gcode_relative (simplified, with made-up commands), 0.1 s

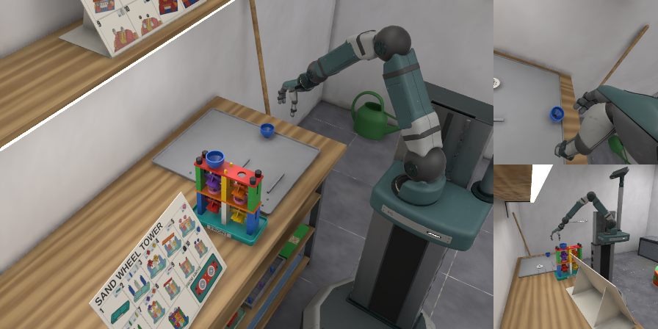R -128 -567 215, 11 -5 -99, -49 -87 -1, 72, tips 15 3 125, 21 90 125, 4 90 125. Base. Camera 1272 234 1332, -62 -43 -66, -59 81 3

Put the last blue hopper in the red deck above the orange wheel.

G91 G1 X-5.7 Y-15.7 Z-16.9 A0.0 B-0.1 C-0.3 S71.8
